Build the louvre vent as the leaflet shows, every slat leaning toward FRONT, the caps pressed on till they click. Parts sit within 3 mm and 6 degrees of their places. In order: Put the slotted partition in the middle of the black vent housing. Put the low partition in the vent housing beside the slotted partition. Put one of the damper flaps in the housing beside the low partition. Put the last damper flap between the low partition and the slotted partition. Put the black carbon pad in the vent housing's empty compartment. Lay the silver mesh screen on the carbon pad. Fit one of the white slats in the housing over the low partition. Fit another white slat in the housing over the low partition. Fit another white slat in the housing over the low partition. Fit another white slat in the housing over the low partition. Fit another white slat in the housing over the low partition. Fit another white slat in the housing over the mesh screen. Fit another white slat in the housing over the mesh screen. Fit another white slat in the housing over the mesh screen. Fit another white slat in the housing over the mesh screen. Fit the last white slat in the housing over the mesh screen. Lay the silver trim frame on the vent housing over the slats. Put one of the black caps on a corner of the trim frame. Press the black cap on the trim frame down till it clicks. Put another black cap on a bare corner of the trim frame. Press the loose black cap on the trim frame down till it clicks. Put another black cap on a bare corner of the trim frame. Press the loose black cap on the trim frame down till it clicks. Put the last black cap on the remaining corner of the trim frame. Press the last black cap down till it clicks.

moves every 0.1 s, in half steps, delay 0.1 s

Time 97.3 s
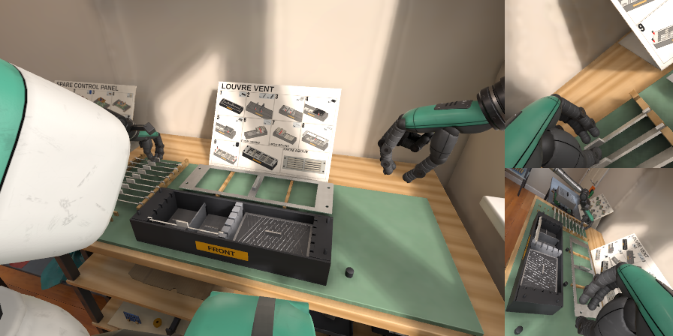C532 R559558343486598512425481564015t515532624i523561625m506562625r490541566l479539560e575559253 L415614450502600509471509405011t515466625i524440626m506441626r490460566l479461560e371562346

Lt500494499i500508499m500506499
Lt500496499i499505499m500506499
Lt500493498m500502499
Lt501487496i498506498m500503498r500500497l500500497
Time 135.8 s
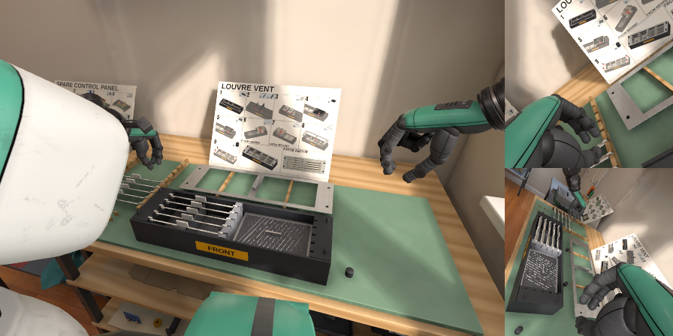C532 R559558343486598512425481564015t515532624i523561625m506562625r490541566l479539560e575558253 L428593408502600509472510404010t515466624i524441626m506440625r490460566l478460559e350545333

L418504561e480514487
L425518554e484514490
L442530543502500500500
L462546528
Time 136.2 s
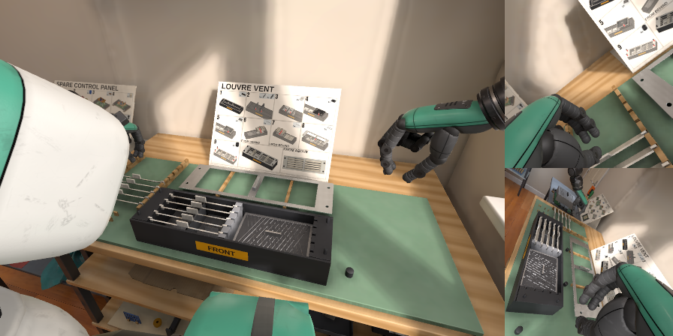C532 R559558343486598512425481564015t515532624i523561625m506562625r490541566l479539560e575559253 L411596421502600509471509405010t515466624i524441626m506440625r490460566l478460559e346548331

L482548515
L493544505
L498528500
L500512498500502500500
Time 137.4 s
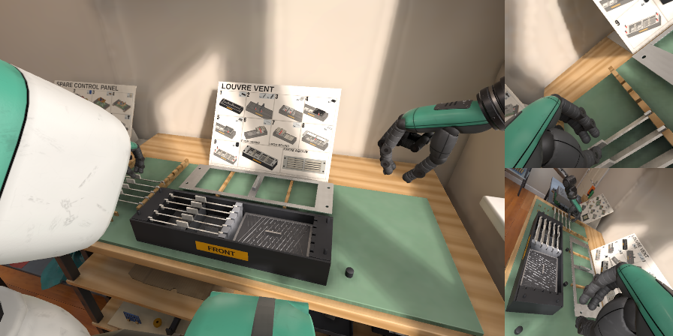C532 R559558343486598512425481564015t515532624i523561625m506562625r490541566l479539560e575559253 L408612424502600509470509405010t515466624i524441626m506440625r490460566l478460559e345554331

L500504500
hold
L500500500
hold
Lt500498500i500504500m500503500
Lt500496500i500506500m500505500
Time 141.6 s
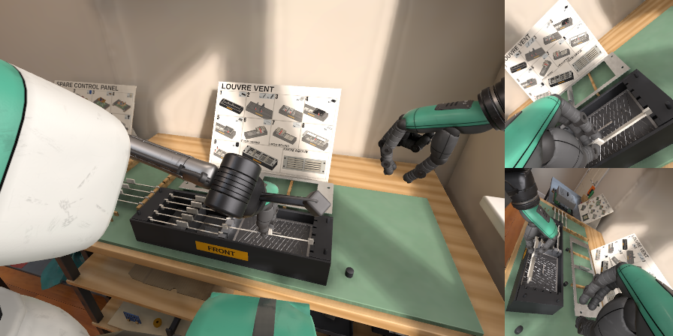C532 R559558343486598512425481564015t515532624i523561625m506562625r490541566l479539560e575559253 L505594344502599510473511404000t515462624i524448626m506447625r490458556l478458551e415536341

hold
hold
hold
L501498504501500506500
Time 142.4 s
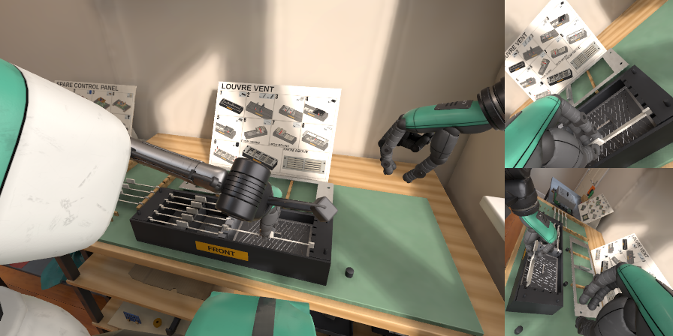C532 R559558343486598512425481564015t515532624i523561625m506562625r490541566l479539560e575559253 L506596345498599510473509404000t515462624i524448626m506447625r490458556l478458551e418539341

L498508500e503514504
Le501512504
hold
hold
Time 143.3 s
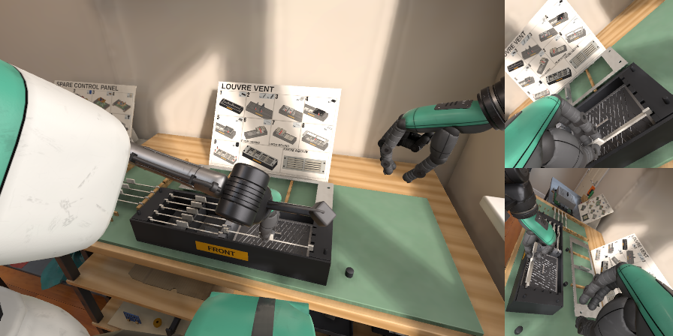C532 R559558343486598512425481564015t515532624i523561625m506562625r490541566l479539560e575559253 L505598345498599510473509404000t515462624i524448626m506447625r490458556l478458551e418541342

L500514500e503524506
L500516498e501524506
Le503518504
L500502500
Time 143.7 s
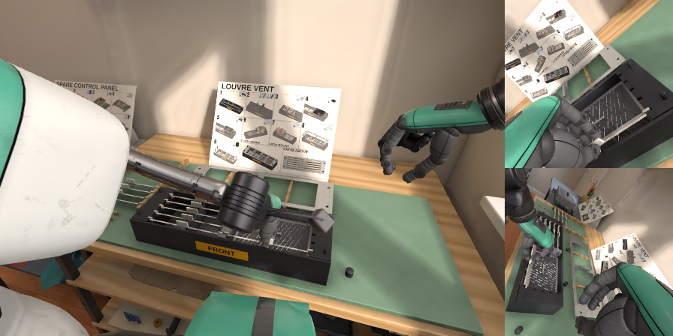C532 R559558343486598512425481564015t515532624i523561625m506562625r490541566l479539560e575558253 L506601345498599510473509404000t515462624i524448626m506447625r490458556l478458551e419546343

hold
hold
Lt501493497i499504498m500504498
Lt500499500i500501500m500501500
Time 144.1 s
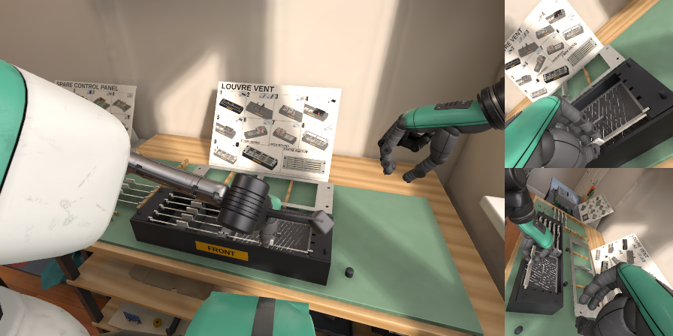C532 R559558343486598512425481564015t515532624i523561625m506562625r490541566l479539560e575559253 L506601345498599510473509404000t515461624i524448626m506447625r490458556l478458551e419547343

Lt500501500i500499500m500499500
Lt500502500i500499500m500498500
Lt500503500i500497500m500498500
Lt500504500m500498499
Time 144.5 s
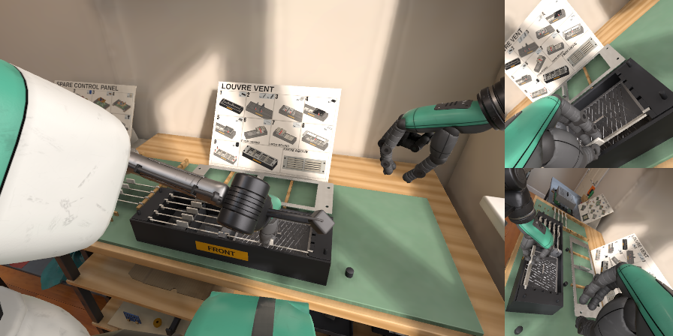C532 R559558343486598512425481564015t515532624i523561625m506562625r490541566l479539560e575559253 L506601345498599510473509404002t515462624i524446626m506445626r490458556l478458551e419547343

Lt500507501i499494500m500496500r500500503l500501503
Lt500508501i499495499r500501503
L500500498t500508501i499497499r500502507l501502506
Lt500509501r500501505
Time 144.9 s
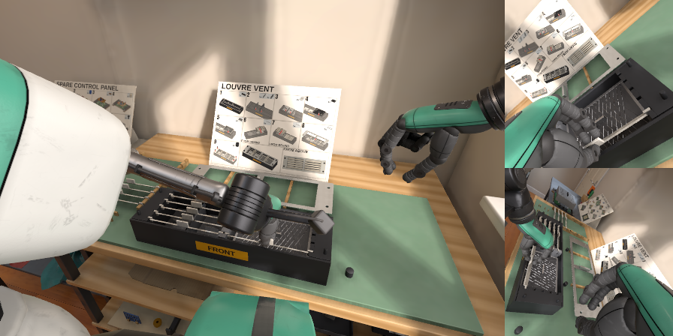C532 R559558343486598512425481564015t515532624i523561625m506562625r490541566l479539560e575559253 L506601345498599510473510404007t515463623i524441626m506441625r490458558l478459553e419547343

L499492496l500500503
L499478496t500509502r500500502l500500502
L490464503t500503501r500500502l500500502
L474460518t500496500
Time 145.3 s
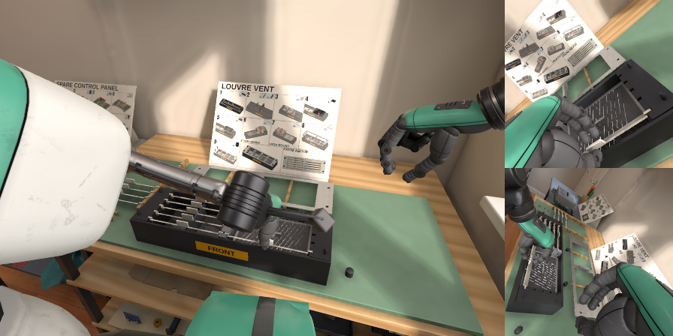C532 R559558343486598512425481564015t515532624i523561625m506562625r490541566l479539560e575559253 L506599344498599510473509404016t515471624i523440625m506440626r490460563l478460558e419546343

L453468535r500500502
L431482551t500496500e420490518
L416492561e403492516
L410496564
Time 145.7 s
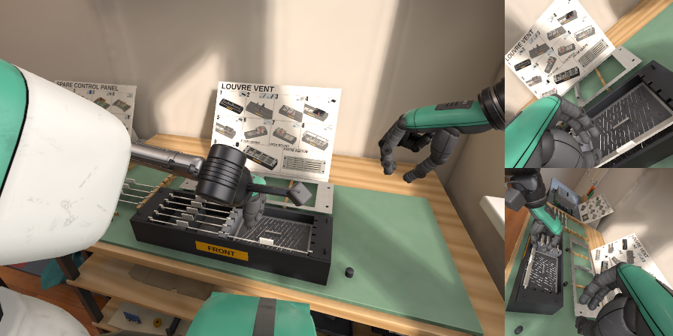C532 R559558343485598512425481564015t515532624i523561625m506562625r490541566l479539560e575558253 L496593351498599510473510404012t515467624i523440625m506440626r490460566l479461559e408544346

L410498564500502500500
L410500564500502498500
L410500564e402508490
L410498564
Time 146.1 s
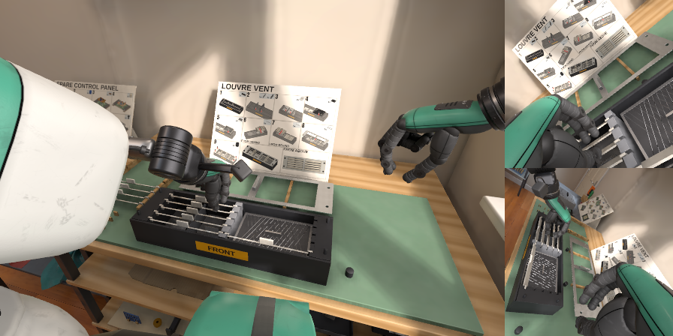C532 R559558343485598512426481564015t515532624i523561625m506562625r490541566l479539560e575558253 L477592365499599511472510404011t515466625i523440625m506440626r490460566l479461559e385545347

L410496564500500500500
L410498564
L410500564500500498500e416514468
L410498564e424512465
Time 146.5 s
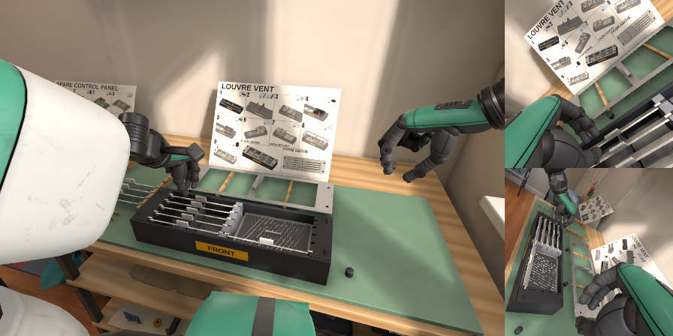C532 R559558343485598513425481564015t515532624i523561625m506562625r490541566l479539560e575559253 L458592379499599510472510405011t515466625i523440625m506440626r490460566l479461559e366548343

L410496564e434514465
L410498564500502500500e440514464
L412500562500502498500e448512465
L410498564
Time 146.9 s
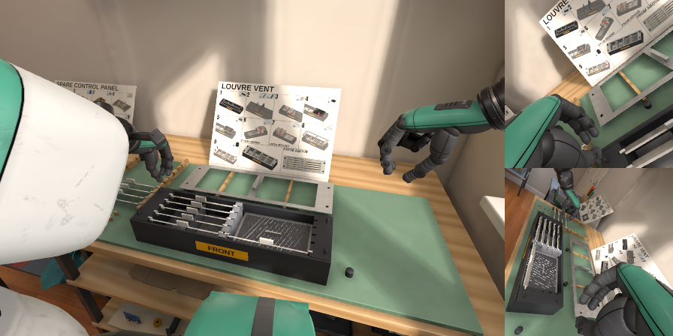C532 R559558343486598512425481564015t515532624i523561625m506562625r490541566l479539560e575559253 L439592393500600510471510405011t515466625i523440625m506440626r490460566l479461559e351551336

L410498564
L410498564500500498500
L416506561
L421518556
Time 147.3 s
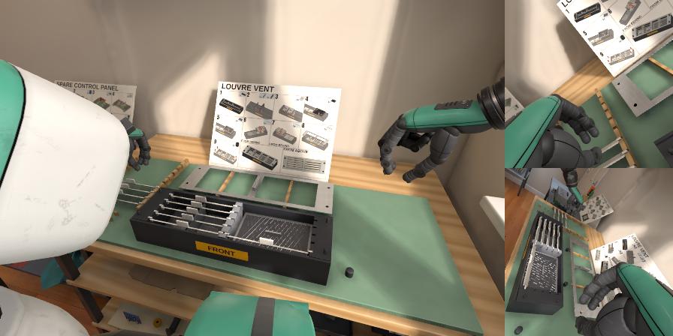C532 R559558343486598512425481564015t515532624i523561625m506562625r490541566l479539560e575559253 L420592407501600509471509405011t515466625i523440625m506440626r490460566l479461559e343554329

L438534544e488510490
L462548528502500500500
L482550513
L493546505
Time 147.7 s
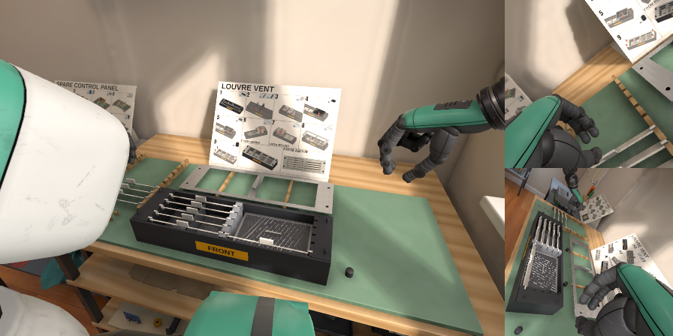C532 R559558343486598512425481564015t515532624i523561625m506562625r490541566l479539560e575559253 L407599417502600509471509405011t515466625i523440625m506440626r490460566l479461559e340557327

L498530500
hold
hold
L500500500
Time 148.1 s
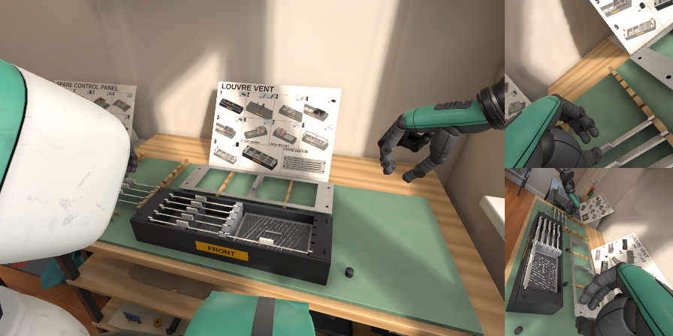C532 R559558343486598512425481564015t515532624i523561625m506562625r490541566l479539560e575559253 L406606417502600510471510405011t515466625i523440625m506440626r490460566l479461559e339559327

hold
hold
L500510500
L500520502
L500526502
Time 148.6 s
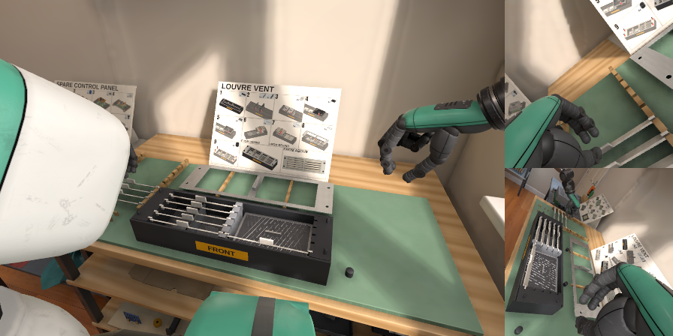C532 R559558343486598512425481564015t515532624i523561625m506562625r490541566l479539560e575559253 L406607417502600510471510405011t515466625i523440625m506440626r490460566l479461559e340560327

L500524500
L500520498
L500512500
L500506500
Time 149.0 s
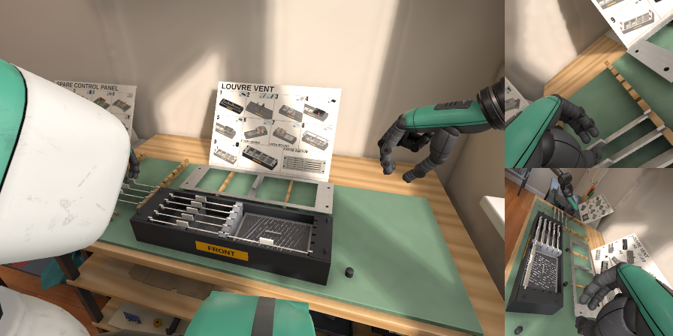C532 R559558343486598512425481564015t515532624i523561625m506562625r490541566l479539560e575559253 L406612417502600510471510405011t515466625i523440625m506440626r490460566l479461559e340561327

hold
hold
hold
Lt500494500i500504500m500506500
hold
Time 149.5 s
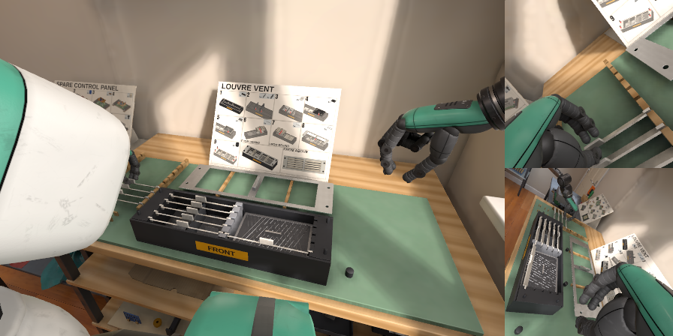C532 R559558343486598512425481564015t515532624i523561625m506562625r490541566l479539560e575559253 L406613417502600510471510405011t515466625i523440625m506441626r490460566l479461559e340562327

Lt500494500i500505500m500506500
Lt500496500i500505500m500505500
L500498500t500499499i500505500m500501499
L500498500t500495498i500501499m500503498
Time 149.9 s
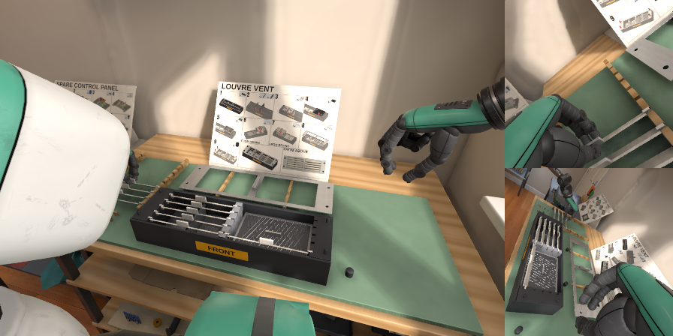C532 R559558343486598512425481564015t515532624i523561625m506562625r490541566l479539560e575559253 L406613417502600510471510405001t515462625i524446626m506446627r490460566l479461559e340562327

L500490500t501488496i499502498m500505497r500500498l500500499
L500476498t501483495i499504498m500507497r500500497l501500497
L500456498t501482494i499506498m499508496
L500438500r500500497e500476498
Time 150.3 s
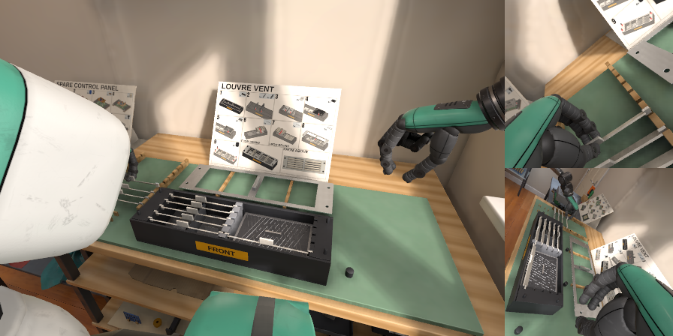C532 R559558343486598512425481564015t515532624i523561625m506562625r490541566l479539560e575559253 L406610417502600510471510405000t515460625i524445625m507446626r491460564l479461557e340561327

L509422493t501485494i498507497m499509496r500500497l500500498e502470500
L526412482l500500498e504470501
L550428466r500500497l500499498
L574458453
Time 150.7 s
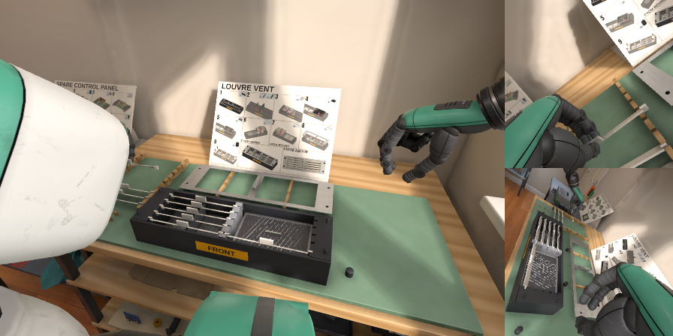C532 R559558343486598512425481564015t515532624i523561625m506562625r490541566l479539560e575559253 L409593415502599510471510405000t515460625i523445625m506447626r491460561l479460555e340556327

L591484442m499508496r499500497l500499498
L596496439
L594500438e534486527
L594500438r500499499l500499498e543480530
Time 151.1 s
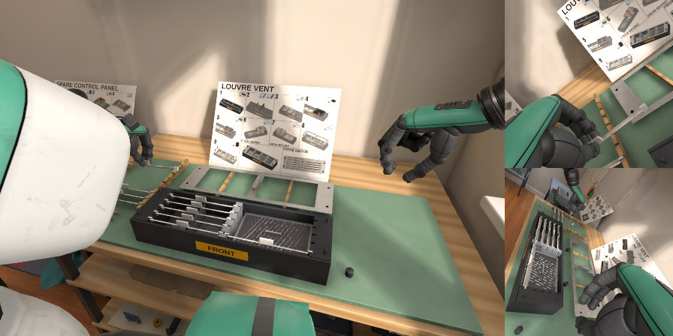C532 R559558343486598512425481564015t515532624i523561625m506562625r490541566l479539560e575559253 L428590403502599510471510405000t515460624i523445625m506447626r490460558l478459553e345553331

L594500438e551480533
L596500437
L594500438r500499499
L594500438
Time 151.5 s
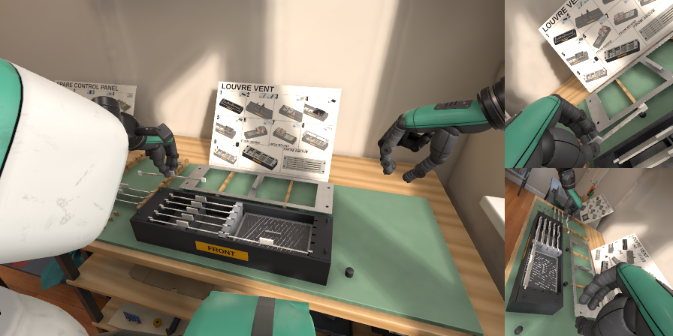C532 R559558343486598512425481564015t515532624i523561625m506562625r490541566l479539560e575558253 L448590389502599510471511405000t515460624i523445625m506447626r490459557l478458551e355549338

L594500438500498502500e584480532
L594502438r500498499e587478528
L596500437e594482522
L596500437e593486517
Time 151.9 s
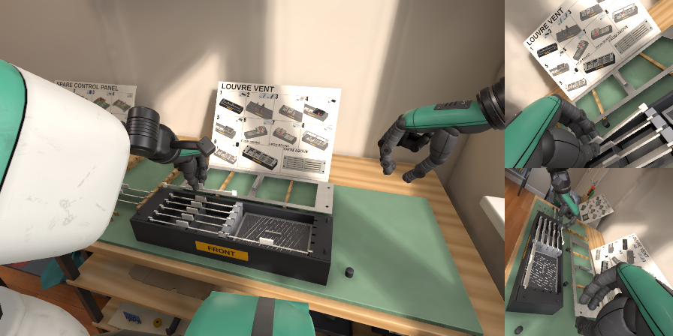C532 R559558343486598512425481564015t515532624i523561625m506562625r490541566l479539560e575559253 L469590376501599511472510405000t515460624i523445625m506447626r490457556l478458551e372546345

L594498438e598488510
L594500438e600492503
L592500440e598490496
L589500442
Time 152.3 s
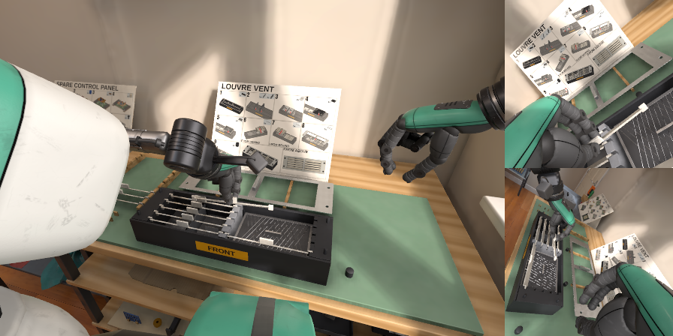C532 R559558343486598512425481564015t515532624i523561625m506562625r490541566l479539560e575558253 L489590362501599510472510405000t515460624i523445625m506447626r490457556l478458551e394543347

L579504446
L566508454
L546516467
L526526482
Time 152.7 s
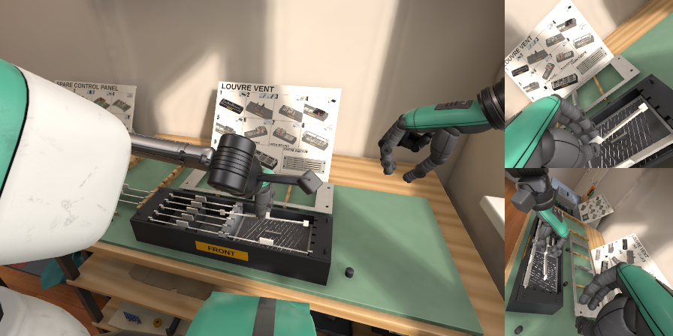C532 R559558343486598512425481564015t515532624i523561625m506562625r490541566l479539560e575559253 L505591351501599510472510405000t515460624i523445625m506447626r490457556l478458551e412543344

L511524494
L502512500
hold
hold
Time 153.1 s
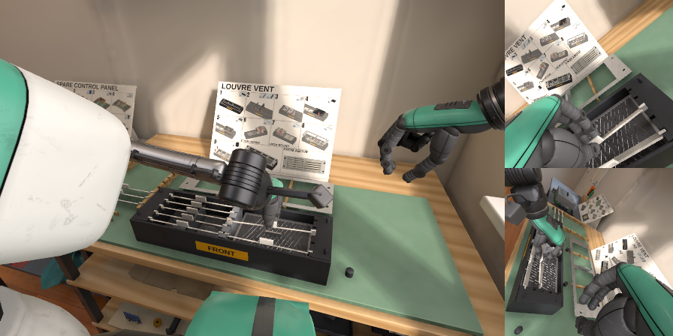C532 R559558343486598512425481564015t515532624i523561625m506562625r490541566l479539560e575559253 L507595350502599510472510405000t515460624i523445625m506447626r490457556l478458551e417545343

hold
L498502498502508500500
L496504499502518500500
L496506501
L498508500500504500500e496498501
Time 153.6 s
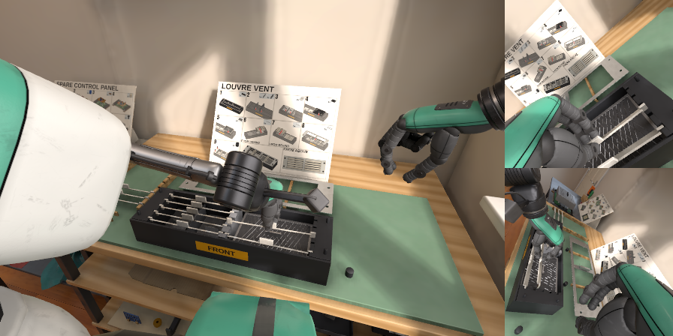C532 R559558343486598512425481564015t515532624i523561625m506562625r490541566l479539560e575559253 L507595350503599511466511407000t515460624i523445625m506447626r490457556l478458551e414545344

L502508500
L502506500
hold
hold
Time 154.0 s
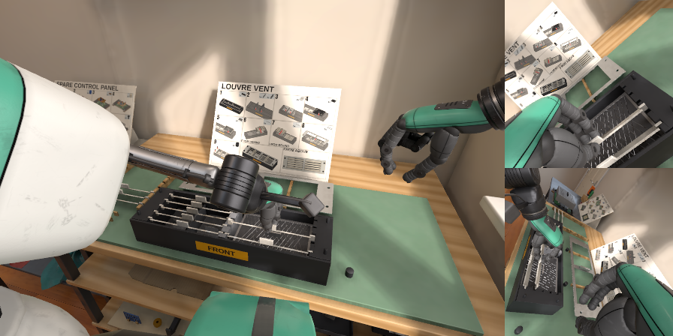C532 R559558343486598512425481564015t515532624i523561625m506562625r490541566l479539560e575558253 L507597350503599511464511407000t515460624i523445625m506447626r490457556l478458551e414545344

L498500498
Lt500485495
hold
L500500500
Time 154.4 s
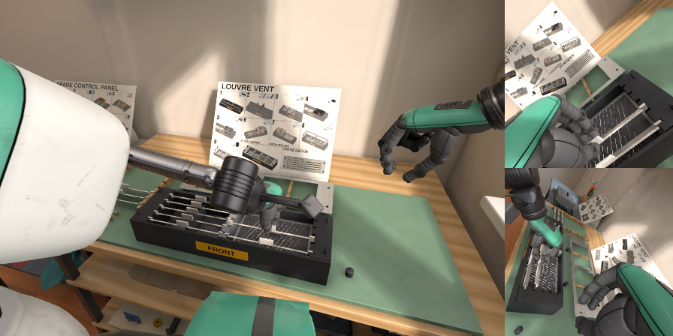C532 R559558343486598512425481564015t515532624i523561625m506562625r490541566l479539560e575558253 L507597350503599511464511407000t515460625i523445625m506447626r490457556l478458551e414545344

L500502500
L500504500500502500500
L500506500
L500508500
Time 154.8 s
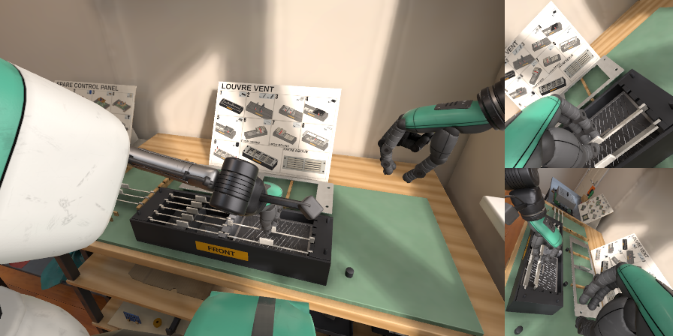C532 R559558343486598512425481564015t515532624i523561625m506562625r490541566l479539560e575558253 L507598350503599511464511408000t515460625i523445625m506447626r490457556l478458551e414545344

L500510500
L500514498
L500514498e501518504
L500510500
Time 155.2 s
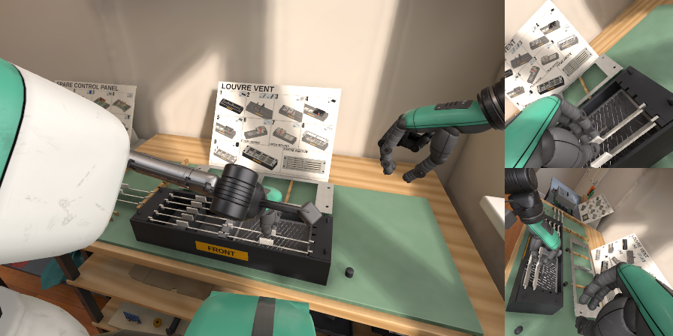C532 R559558343486598512425481564015t515532624i523561625m506562625r490541566l479539560e575558253 L507601350503599511463511408000t515460625i523445625m506447626r490457556l478458551e414547345

hold
hold
hold
hold
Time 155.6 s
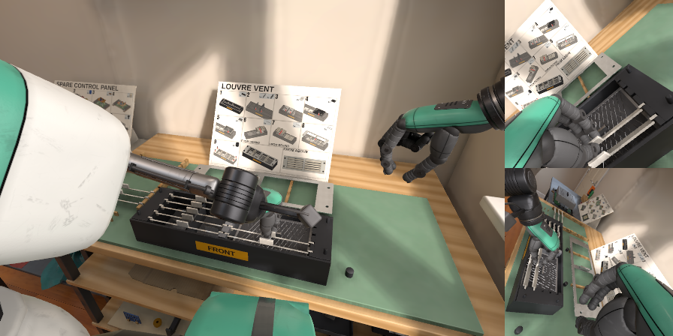C532 R559558343486598512425481564015t515532624i523561625m506562625r490541566l479539560e575559253 L507602350503599511463511408000t515460625i523445625m506447626r490457556l478458551e414549345

hold
hold
L498500500
hold
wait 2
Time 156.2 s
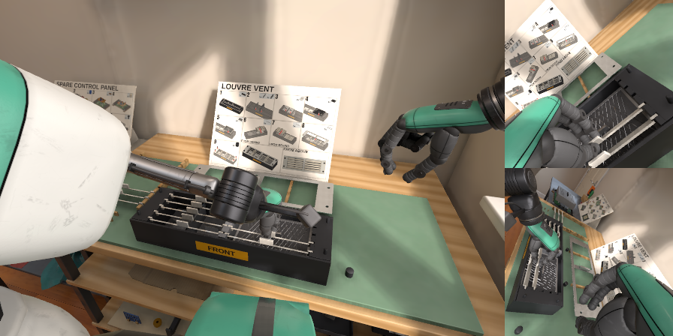C532 R559558343486598512425481564015t515532624i523561625m506562625r490541566l479539560e575559253 L507602350503599511463511408000t515460625i523445625m506447626r490457556l478458551e414549345

Lt500492497i500503499m500504498
Lt500501500i500501500m500501500
Li500499500m500499500
Lt500501500i500498500m500498500
Lt500501500i500497500m500497500
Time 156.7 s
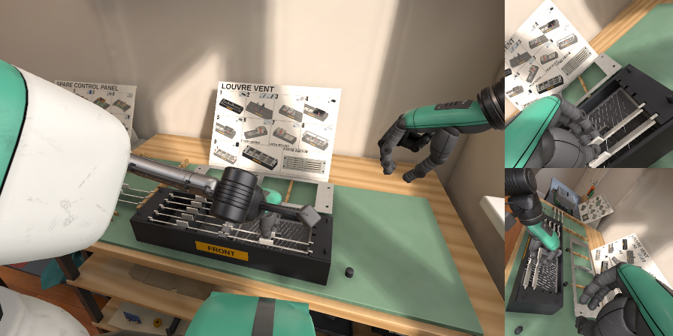C532 R559558343486598512425481564015t515532624i523561625m506562625r490541566l479539560e575559253 L507602350503599511463511408002t515462625i523445625m506446626r490457556l478458551e414549345

Lt500502500i500497500m500497500
L500500500t500506500i500495500m500495500r500502504l500501503
Lt500506499i500497500
Lt499506499i500499500r500502507l501502506
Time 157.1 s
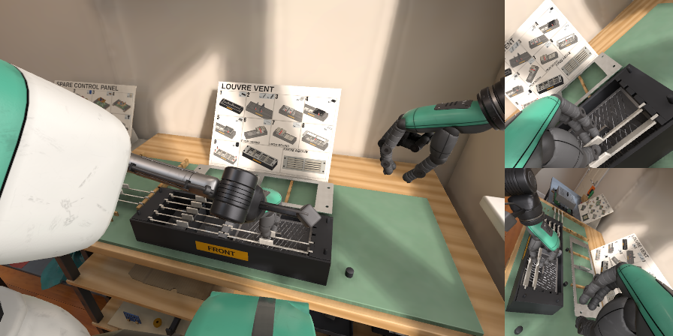C532 R559558343486598512425481564015t515532624i523561625m506562625r490541566l479539560e575559253 L507602350503599511464511408008t515464624i523440625m506441626r490458558l478459552e414549345

Lt499506500m500500499l500501504
L500492498l500500503
L499478496t499507501r500500502l500500502
L490466501t499506501r500500502
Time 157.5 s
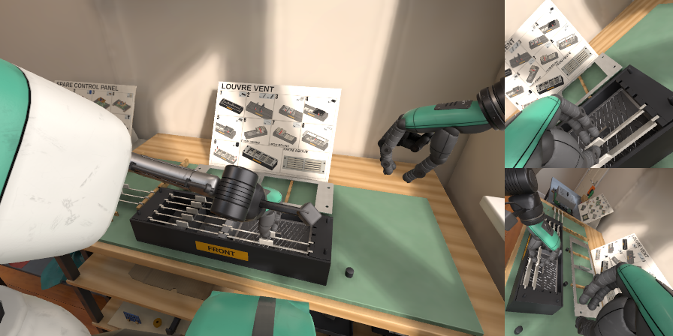C532 R559558343486598512425481564015t515532624i523561625m506562625r490541566l479539560e575559253 L507601350503599511463511408011t515466623i523440625m506441625r490459563l478460557e414549345

L475458512t500503501r500500502
L453464525500498500500t500498501l501500501
L431480540t501496500r500500501
L415492551e409498511
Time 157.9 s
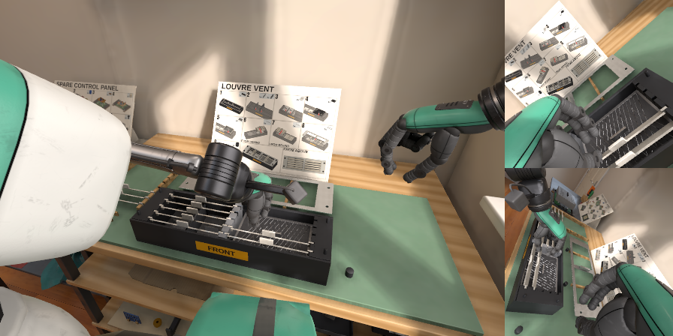C532 R559558343485598513425481564015t515532624i523561625m506562625r490541566l479539560e575559253 L500593354503599511464512407014t515469625i523440625m506441625r490459565l479460559e408546346

L407496554498498500500e400502507
L407498554t500499500e401506500
L409500554498498500500e400506493
L407498554
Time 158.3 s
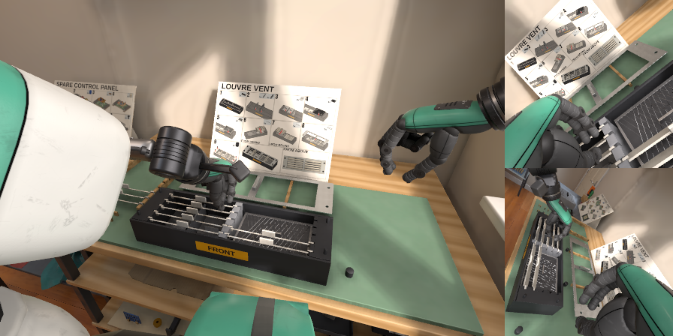C532 R559558343485598512425481564015t515532624i523561625m506562625r490541566l479539560e575559253 L480593366503599511465511407011t515466624i523440625m506441625r490459566l479460559e387547348

L407498552500498500500
L407502552
L407500554500498500500e419510470
L407498554e422510465
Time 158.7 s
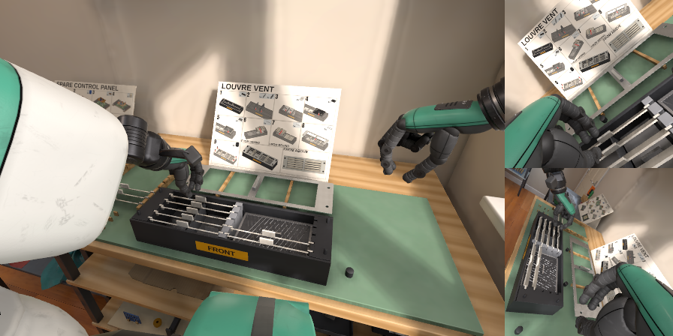C532 R559558343485598512426481564015t515532624i523561625m506562625r490541566l479539560e575558253 L460593377503599510466511406011t515466624i523440625m506441625r490459566l479460559e367550344

L407498554500498500500e428512462
L407498554e436512461
L407498554500496500500e442510460
L407498554e452512463
